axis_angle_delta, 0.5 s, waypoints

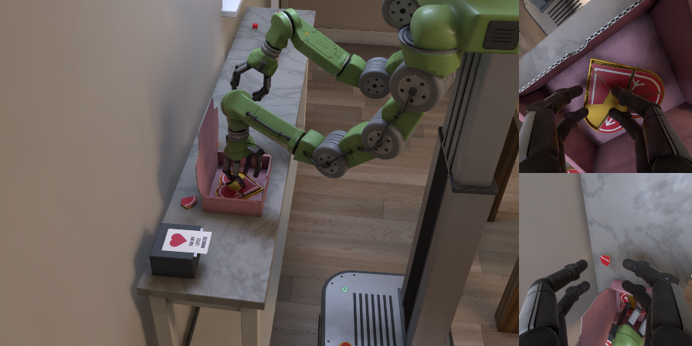R 521 -253 184, 48 6 -87, -87 10 -48, 50, tips 18 -33 147, 18 33 147, -18 33 147, -18 -33 146. L 506 -8 33, -4 4 -100, 60 80 1, 40, tips 18 15 149, 18 -41 147, -18 -34 146, -18 13 147. Base. Camera 321 1313 1154, 8 -77 -64, -100 -10 0

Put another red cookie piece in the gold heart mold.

right position: 0.0 0.0 0.0; gripper: 5.0; thumb: 0.0 0.0 0.0; index: 0.0 0.0 0.0; middle: 0.0 0.0 0.0; ring: 0.0 0.0 0.0
left position: -0.2 0.2 5.6; rotation: -0.09 0.00 -1.00 15.9; gripper: 5.0; thumb: 0.0 1.8 -0.3; index: 0.0 0.8 -0.1; middle: 0.0 0.1 0.0; ring: 0.0 2.0 0.0
base: 0.0 0.0 0.0
